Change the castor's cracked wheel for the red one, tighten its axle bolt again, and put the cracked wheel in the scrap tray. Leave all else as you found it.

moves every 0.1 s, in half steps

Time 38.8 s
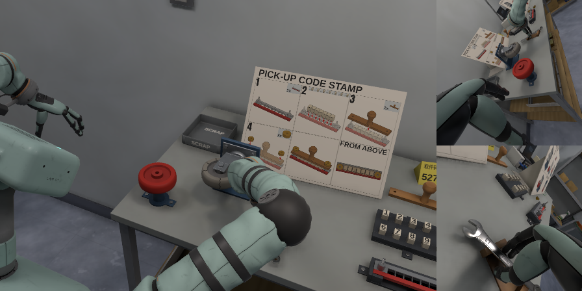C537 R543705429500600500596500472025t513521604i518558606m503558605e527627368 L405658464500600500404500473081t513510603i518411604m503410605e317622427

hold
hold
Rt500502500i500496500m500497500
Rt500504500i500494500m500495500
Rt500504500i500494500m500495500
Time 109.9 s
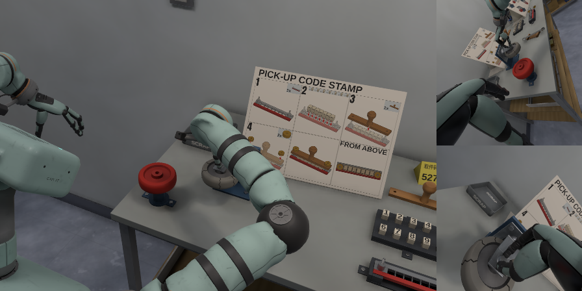C537 R505677463500600500532500595002t514529604i513550604m506537554e530641373 L405659464500600500404500473081t513510603i518411604m503410605e317622427

R501498497501402502500
R501498497501402502500
R501498497499402503500
R501500497498402501500
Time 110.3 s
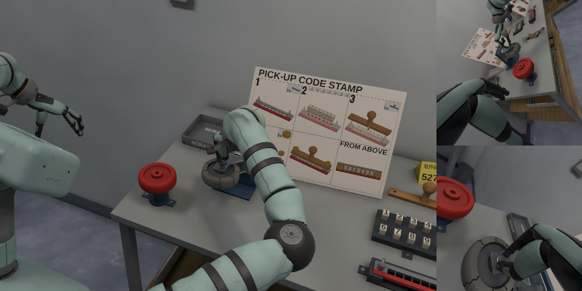C537 R505676463501600500459500591002t514530604i513551605m506538553e533651373 L405658464500600500404500473081t513510603i518411604m503410605e317622427

R501500497498402501500
R501498497499402503500
R499498498499400503500i502489497
R499498498500408500500e416502593
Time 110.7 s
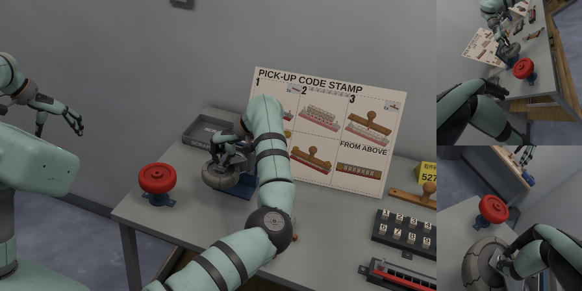C537 R506676463500600500408500538002t514530604i513551605m506538553e524654387 L405659464500600500404500473081t513510603i518411604m503410605e317622427

R498500497500444500500
R497502495499480498500
hold
hold
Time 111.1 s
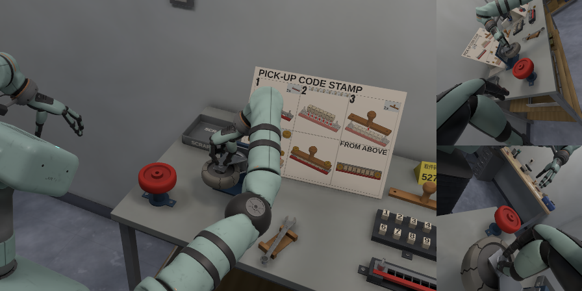C537 R505676463500600501401500514002t513530604i513551605m506538553e517654394 L405659464500600500404500473081t513510603i518411604m503410605e317622427

R501500497498502501500t500505498i501492497
R499498496498512501500t500502499i500497499e503514501
R499498496497550499500t500499500i500501500
R501498497500588500500t500499500
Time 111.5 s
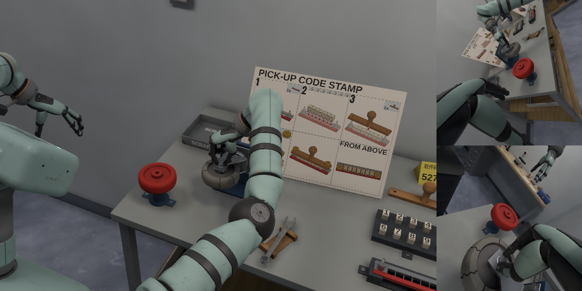C537 R505676463500600499405501531003t512528604i513551605m506538553e521657391 L405659464500600499404500473081t513510603i518411604m503410605e317622427

R501498494503602501500t501499500i500502500
R501496494501604502500t501498500i500502500
R499496496501606502500e533494449
R497498499501606502500
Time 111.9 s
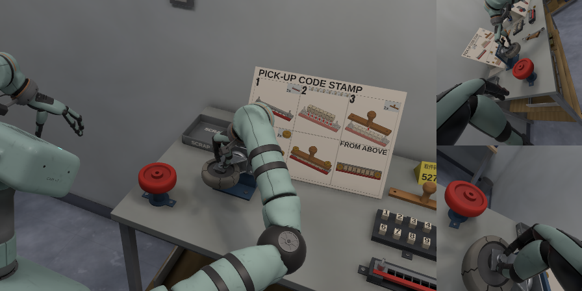C537 R506677463501600499455501589007t513527604i513554605m506538553e532658376 L405658464500600500404500473081t513510603i518411604m503410605e317622427

R497498499501606502500
R498496497503604501500t500499500m500499502
R498496497502604499500t500498501i500501500m500499505
R499496498500606500500
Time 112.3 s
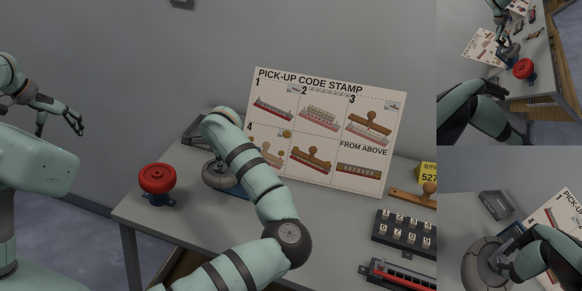C537 R506677463500600500533500594008t513526604i513554605m506537555e531649375 L405658464500600500404500473081t513510603i518411604m503410605e317622427

R499496498500606500500t500498501m499501504
R497496499500604500500t500499500m499501503
R497496499499604498500m500501503e428436558
R498496497499606498500i499500500m500500502
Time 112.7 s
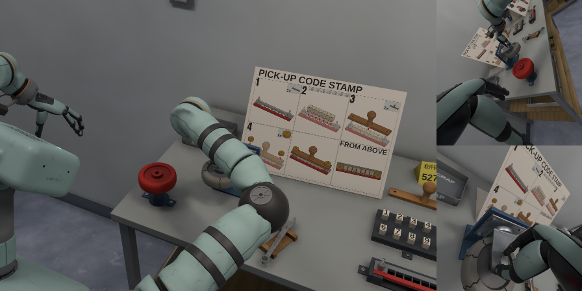C537 R505677463499600500590501543010t513524604i513555605m505537560e520637386 L405659464500600500404500473081t513510603i518411604m503410605e317622427

R499496496499606498500
R499496498499598498500m500500501e396454556
R499494498499562498500m500500501 Le502506506
hold
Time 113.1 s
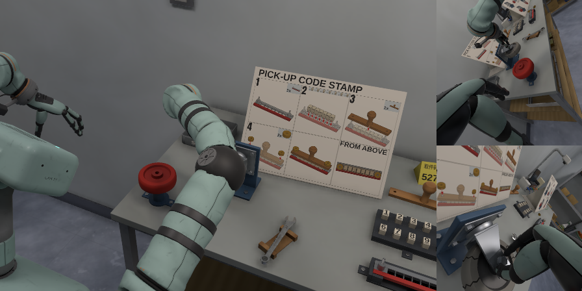C537 R505676463500600500597500477010t513524604i512555605m505537561e502627395 L405659464500600500404500473081t513510603i518411604m503410605e317622427

hold
R501496494500500500500m500499501
hold
Rt500502500i500497500
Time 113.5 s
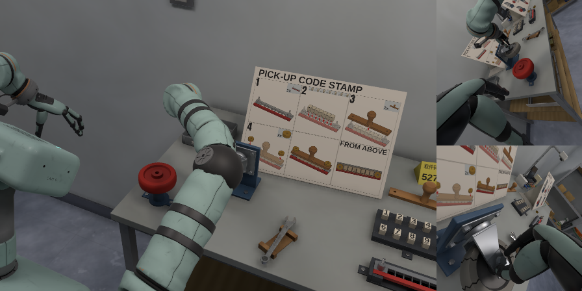C537 R505676463500600500597500476010t513524604i512555605m505537562e501627395 L405658464500600500404500473081t513510603i518411604m503410605e317623427

Rt500504500i501495500
Rt500504500i501495500
Rt500504500i501495500
Rt500501500i500498500
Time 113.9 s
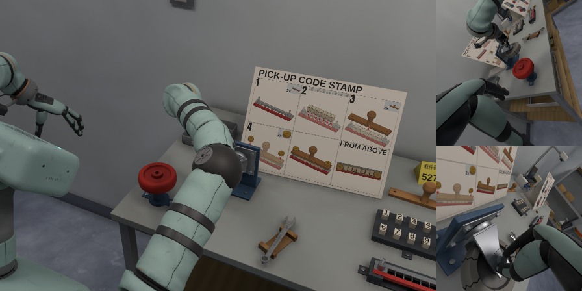C537 R505676463500600500597500476004t513527605i513551606m505536562e501627396 L405659464500600500404500473081t513510603i518411604m503410605e317623427

Rt500505498i500495498m500500499
R501498497t501509497i501491496m500500497
Rt501510497i502490496
R501498497500492500500m500500497
R501498497501456502500m500500497
R501500497501416502500
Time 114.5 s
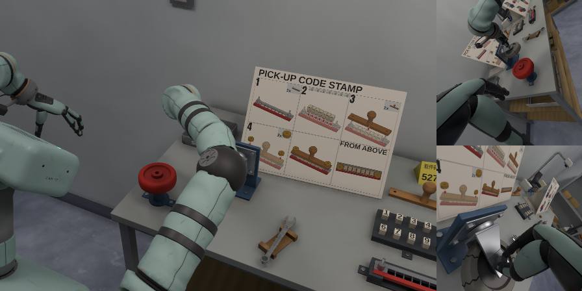C537 R505677463500600500600500491002t513528604i514549605m505537558e505627393 L405659464500600500404500473081t513510603i518411604m503410605e317623427

R502498496500398500500m500500497
R502498496500394500500
R501498497501394502500
R501498497501394502500m500500498e562550446
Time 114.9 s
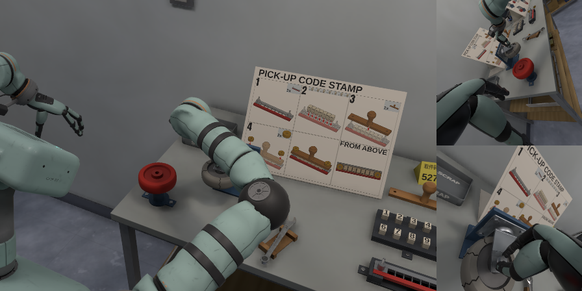C537 R505677463500600500577500564002t513529604i514549605m505537555e523637381 L405659464500600500404500473081t513510603i518411604m503410605e317623427

R501498497501394502500
R501498497501394502500
R501498497500394500500m500501499
R501498497500394500500
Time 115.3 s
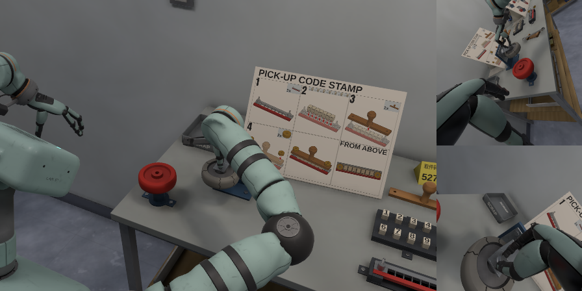C537 R505677463501600499507500600002t514529604i514550605m506537554e532647372 L405659464500600500404500473081t513510603i518411604m503410605e317623427

R501498497499392503500
R501498497499394503500
R501498497499394503500
R501498497499394503500
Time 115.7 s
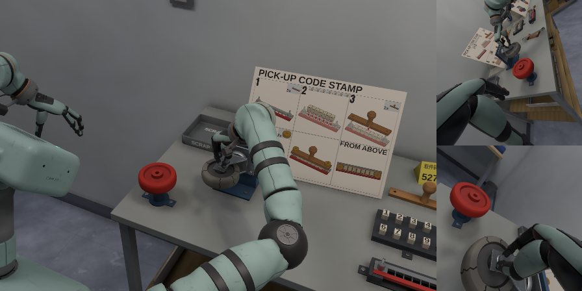C537 R506676463501600500432501574002t514530604i514551605m506538553e530655378 L405659464500600500404500473081t513510603i518411604m503410605e317623427

R498498497499394503500
R498498497500400500500e416494593
R498498497502438499500
Rt499506498i502488496m500500499
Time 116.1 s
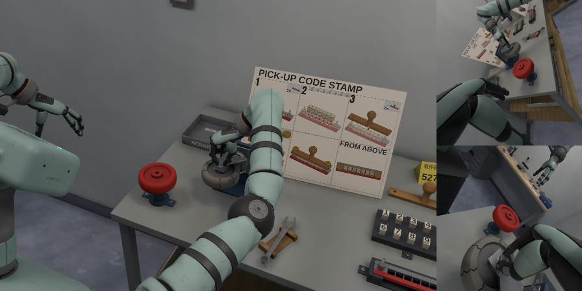C537 R505676463499600501401499515002t514530604i514550605m506538553e518655394 L405659464500600500404500473081t513510603i518411604m503410605e317623427

R501498494499498498500
hold
hold
R499498496499504498500t500506498i500492497
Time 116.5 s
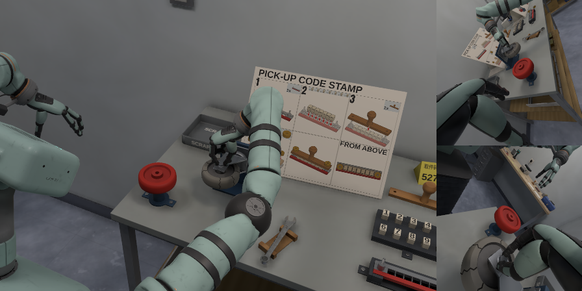C537 R505676463500600500401500514002t513529604i514550605m506538552e517654394 L405659464500600500404500473081t513510603i518411604m503410605e317623427

R499498496500512500500t500502499i500497499e503516498
R501498494498548501500t500499500i500501500
R502498496498588501500i500502500
R502498496500604500500t500499500i500502500
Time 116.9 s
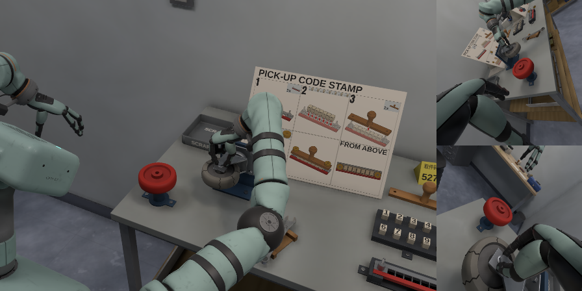C537 R505677463500600499413501549005t512528604i514552605m506538552e525659387 L405659464500600499404500473081t513510603i518411604m503410605e317623427

R501496497502606499500t500498500i500502500
R499496498503606501500t501498500
R498498497503606501500
R498496497503606501500t500499500m500499503
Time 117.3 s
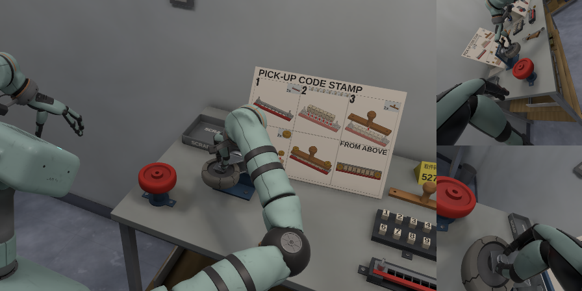C537 R506677463500600499475501597007t513526604i514554605m506538552e533656374 L405658464500600500404500473081t513510603i518411604m503410605e317623427

R498496497503606501500t500498500m500499505
R499496498501606502500m500499506
R497496499500606500500i499501500m500500505
R497496499500606500500m500500504
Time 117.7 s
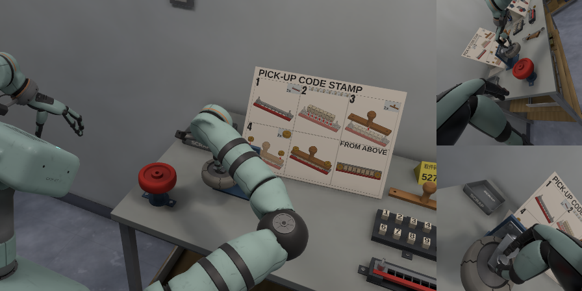C537 R506677463499600500553501585009t513524604i514555605m506536558e529645378 L405658464500600500404500473081t513510603i518411604m503410605e317623427

R499496498499606498500m500500502
R499496498499606498500m500500502
R498496497499606498500
R498498497499606498500e400442559
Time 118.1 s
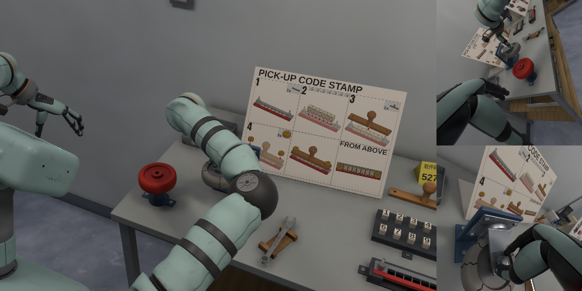C537 R505677463499600500598501521009t513524604i513555605m506536561e515634389 L405659464500600500404500473081t513510603i518411604m503410605e317623427

R499498496498600497500e387446555
R501494497499562498500t500499501
R499494498500522500500
Rm500500501
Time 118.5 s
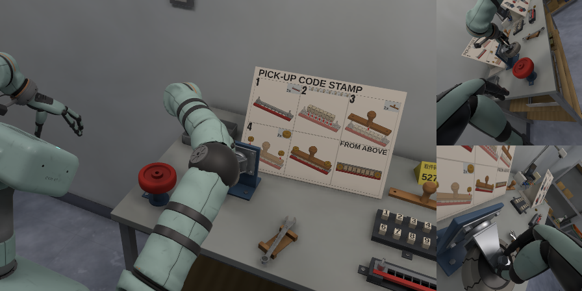C537 R505677463500600500596500473010t513523605i513555605m506536562e500626396 L405659465500600499404500473081t513510603i518411604m503410605e317623427

hold
R499496496
hold
hold
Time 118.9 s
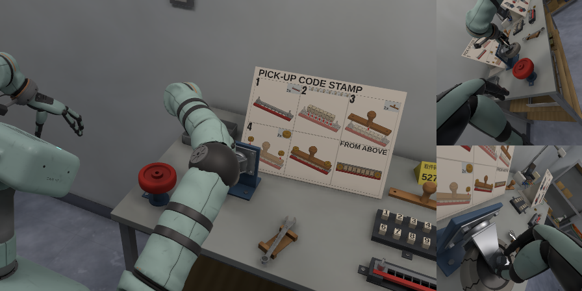C537 R505676463500600500596500473010t513523605i513555605m506536562e499626396 L405658464500600500404500473081t513510603i518411604m503410605e317623427

R499496498
hold
hold
hold
Rt500506500i500495500
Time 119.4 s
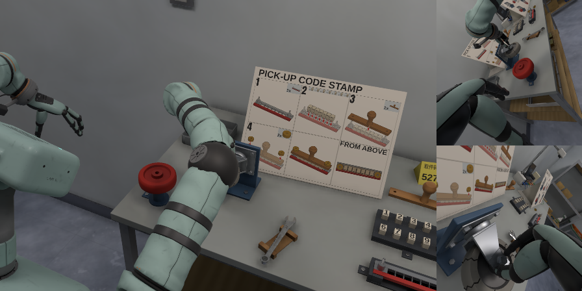C537 R505676463500600500596500473010t513523605i513555605m506536562e499626396 L405659464500600500404500473081t513510603i518411604m503410605e317623427

hold
Rt500506500i500495500
Rt500503499
Rt500507498i501494498m500500499
Rt501510496i502490496m500500497
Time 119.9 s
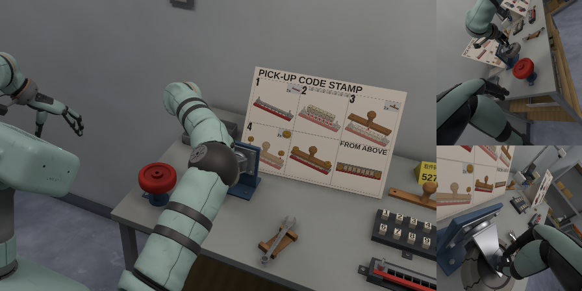C537 R505676463500600500596500473003t513529605i513551606m506536562e499626396 L405659464500600500404500473081t513510603i518411604m503410605e317623427

R501498497500476500500t501511496i502490496
R501498497500432500500t501511496i502489496m500500497
R501498494501402502500m500500497
R502498496501394502500t501510497
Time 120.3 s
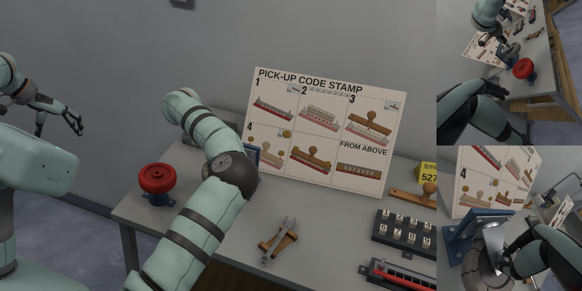C537 R505676463500600499599500517001t513530604i513551605m506536558e511628389 L405659464500600500404500473081t513510603i518411604m503410605e317623427

R501496497501394502500m500500497
R501496497501394502500e576552444
R501498497501392502500
R501498497501392502500m500500498
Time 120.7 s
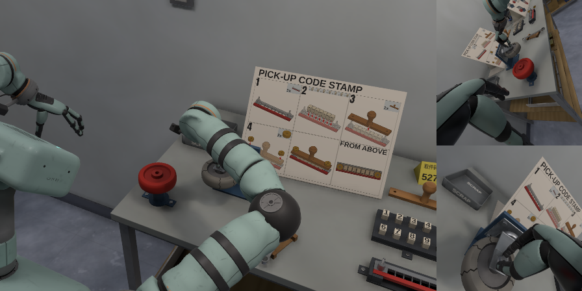C537 R505676463500600499555500584001t513530604i513550605m506536556e527639377 L405658464500600500404500473081t513510603i518411604m503410605e317623427

R499498498501394502500
R499498498501394502500
R499496498499394503500m500501499
R499496498499392503500
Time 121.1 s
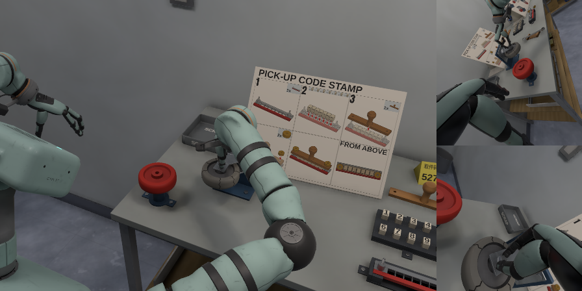C537 R505676463500600499477501597001t513530604i513550605m506537554e533649372 L405658464500600500404500473081t513510603i518411604m503410605e317623427

R499498498501392502500
R499498498500392500500
R499496498500392500500
R499494498500394500500
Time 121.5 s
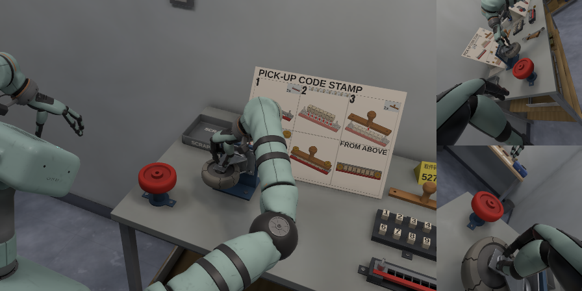C537 R505676463500600500413500550002t514530604i513550605m506537553e526655385 L405659464500600500404500473081t513510603i518411604m503410605e317623427

R498496497500418500500e421494583
R497498495501460497500
R497498495
hold
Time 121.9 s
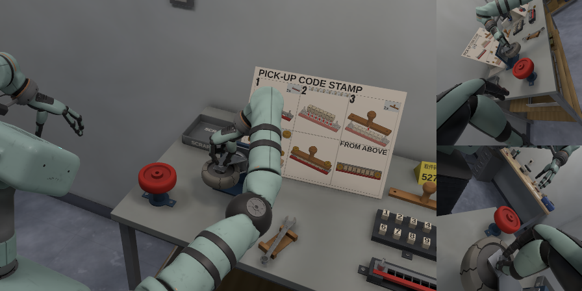C537 R505676463500600500401499514002t514530604i514550605m506537553e517654394 L405659464500600500404500473081t513510603i518411604m503410605e317623427

hold
R498498497500502500500t500505499i501495499
R498498497500512500500t501500500i500499500e503514501
R499496496497548499500t500499500i500501500
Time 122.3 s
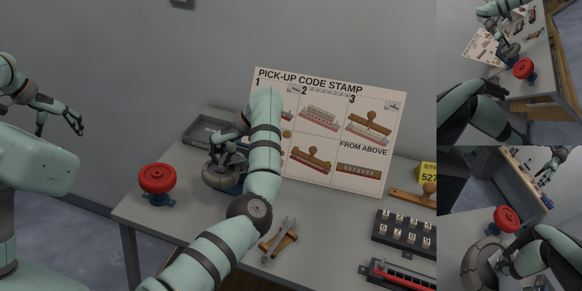C537 R505676463500600500402500518003t514528605i514550605m506537553e518655394 L405658464500600500404500473081t513510603i518411604m503410605e317623427

R499498496497584499500t500499500i500502500
R499498496502598499500t500499500i500503500
R499496496503602501500t501498500i500503500
R501496497503602501500t501498499
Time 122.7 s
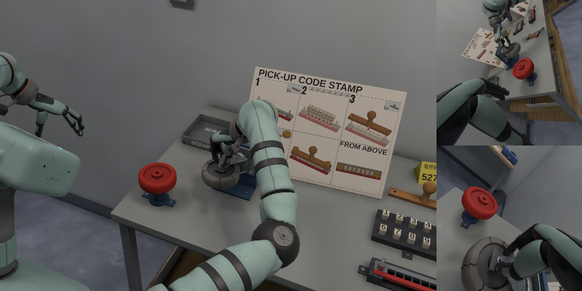C537 R505676463501600499436501577007t514526605i514553605m506537553e530659380 L405658464500600500404500473081t513510603i518411604m503410605e317623427

R499496498503602501500m500500501
R499496498501602502500t499498500m500499505e508474480
R499496498501602502500i499501500m500500505
R499498498502602499500m499500505
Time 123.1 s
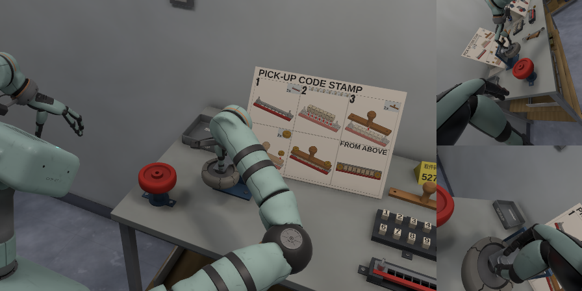C537 R505676463499600499509501600010t514524605i513555605m506537557e532652374 L405659464500600500404500473081t513510603i518411604m503410605e317623427

R498496497502602499500t499500500m499500504
R499496498500602500500m500499503
R499496498500602500500m500500502
R499496498499602498500
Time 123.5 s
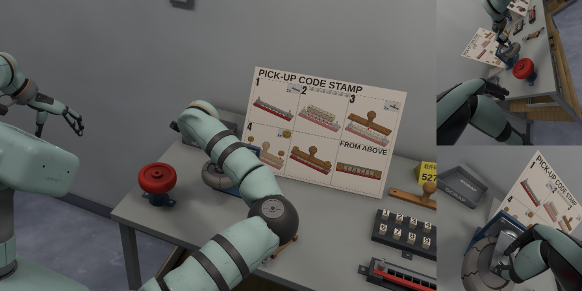C537 R505677463499600500576501565010t513523605i513555605m505536561e525642382 L405659464500600500404500473081t513510603i518411604m503410605e317623427

R499496498499604498500m500500501e421438558 Le503498501
R499494496499604498500m500500501
R499494496499594498500e406452554
R499492498499558498500
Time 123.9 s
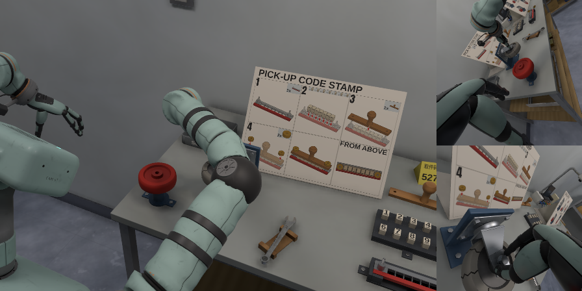C537 R505677463499600500600501494010t513523605i513555605m505536562e507629393 L405659464500600500404500473081t513510603i518411604m503410605e317623427

hold
R501496494500504500500
hold
hold
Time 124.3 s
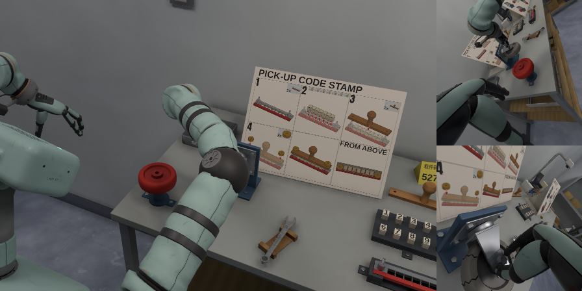C537 R505676463500600500599500485010t513523605i513555605m505536562e504627394 L405658464500600500404500473081t513510603i518411604m503410605e317623427

Rt500503500i500498500
Rt500505500i500495500
hold
Rt500505500i501495500
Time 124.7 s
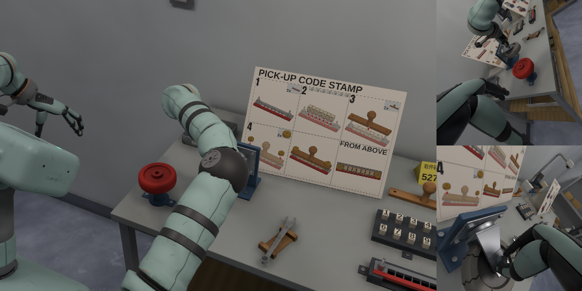C537 R505676463500600500599500485004t513527605i513552605m505536562e504627394 L405659464500600500404500473081t513510603i518411604m503410605e317623427

Rt500503499i501497499
Rt500506498i501494498m500500498
Rt500510496i501490496m500500497
hold
R501496497500492500500t501510497i502490497m500500497
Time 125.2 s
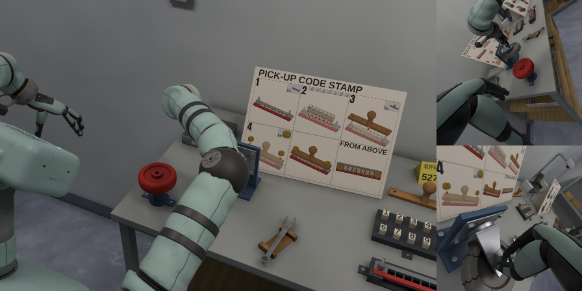C537 R505676463500600500599500486001t513529604i513550605m505537560e504627394 L405659464500600500404500473081t513510603i518411604m503410605e317623427

R501498497500456500500
R501498497500418500500m500500497
R502496496500400500500t501509497
R502498496501398502500
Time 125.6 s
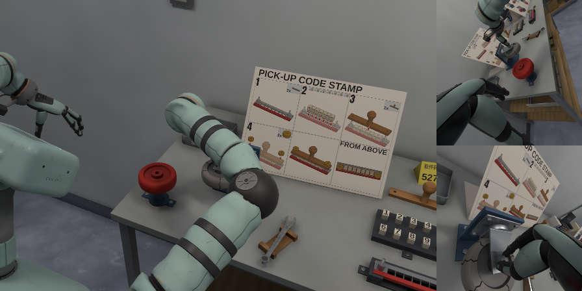C537 R505676463500600499589500546001t513530604i514551605m505537557e517633387 L405658464500600500404500473081t513510603i518411604m503410605e317623427

R501498497501398502500m500500498
R499498498501396502500e556550450
R499498498501396502500
R501496497501398502500m500500498
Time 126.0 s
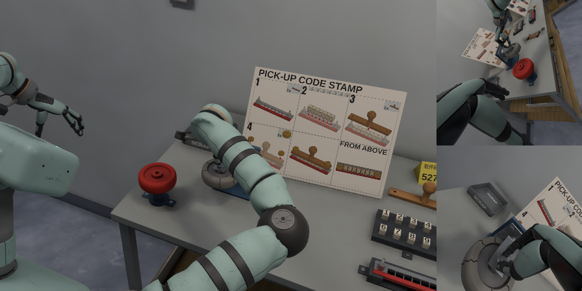C537 R505676463500600499530500595001t513530604i514551605m505537555e530644375 L405658464500600500404500473081t513510603i518411604m503410605e317622427

R501498497501398502500
R499498498501396502500
R499496498499396503500m500501499
R499496498498398501500
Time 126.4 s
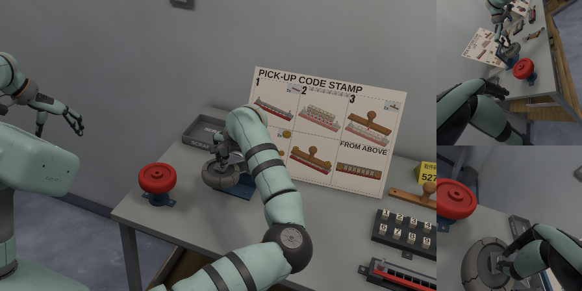C537 R505676463500600499454501589002t514530604i514551605m506537553e533653374 L405659464500600500404500473081t513510603i518411604m503410605e317622427

R499498498500398500500
R499498498500396500500
R498496497500396500500
R498496497500404500500e416488591
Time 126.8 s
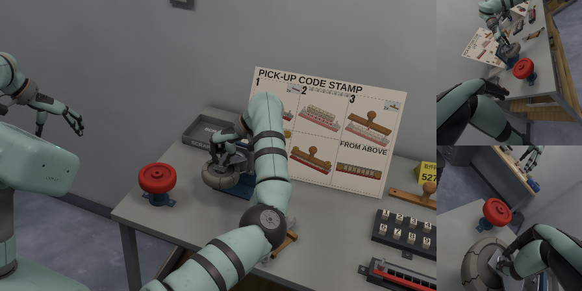C537 R505676463499600500405499531002t513530604i514551605m506538553e523656388 L405659464500600500404500473081t513510603i518411604m503410605e317622427

R498496497502440499500
R498498497
hold
R499496496499500498500
